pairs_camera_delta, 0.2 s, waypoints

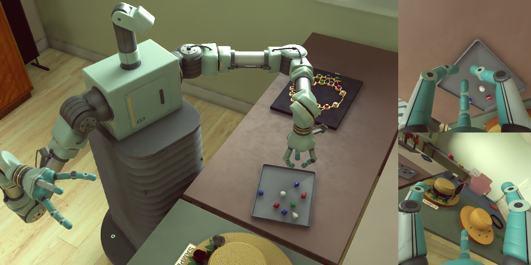R -334 173 1207, 90 31 -31, -44 59 -68, 142, tips 0 -82 147, 71 41 147, -71 41 147. L 340 101 1562, 6 73 68, 82 36 -45, 27, tips 0 21 146, 19 -11 146, -19 -11 146. Base. Camera 1222, -6 -73 -68

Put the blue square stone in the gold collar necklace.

R: position x=+0 y=+0 z=+0 rotation rx=-0.1 ry=+0.0 rz=-0.1 | L: position x=-23 y=+41 z=-41 rotation rx=+0.5 ry=+6.2 rz=+5.8 grip=+1 thumb thumb_x=+0 thumb_y=+0 thumb_z=+0 index index_x=-1 index_y=+1 index_z=+0 middle middle_x=+0 middle_y=+0 middle_z=+0 | base forward=+0 left=+0 turn_left=+0.0
